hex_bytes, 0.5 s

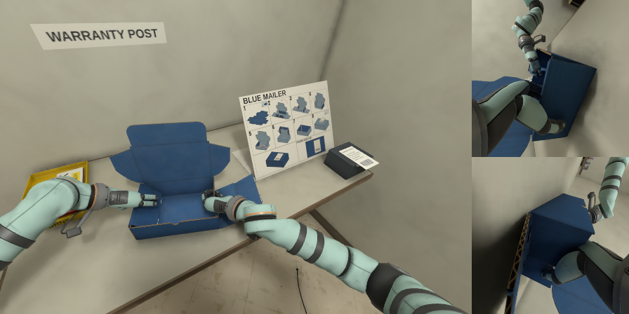R -55 473 390, -16 43 89, -99 -7 -14, 0, tips 11 32 104, 21 41 105, 3 43 104. L -257 479 353, 7 85 52, -99 13 -9, 40, tips 13 -16 104, 18 -72 105, 3 -66 105. Base. Head -10 30. Camera 520, 2 64 77, 100 -3 0

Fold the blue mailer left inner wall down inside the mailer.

800800800800800800FFF80080080080080080080080080081E85984768071381B9148027C4801800800800800800800800800800800800
